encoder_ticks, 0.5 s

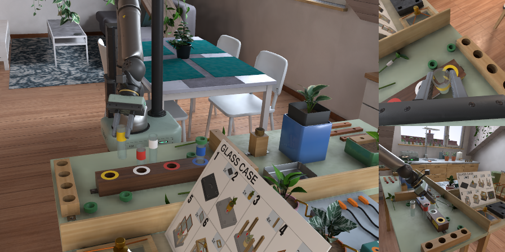R joints -17 -1 -27 127 -53 16 -115, 516 -140 171, 62 -34 -71, -48 -88 0, 29. Torso joints 402. Camera 1649 -369 711, -85 34 -41, 35 93 4
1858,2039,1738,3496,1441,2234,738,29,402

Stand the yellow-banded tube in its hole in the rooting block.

1879,2029,1731,3540,1332,2205,834,24,402
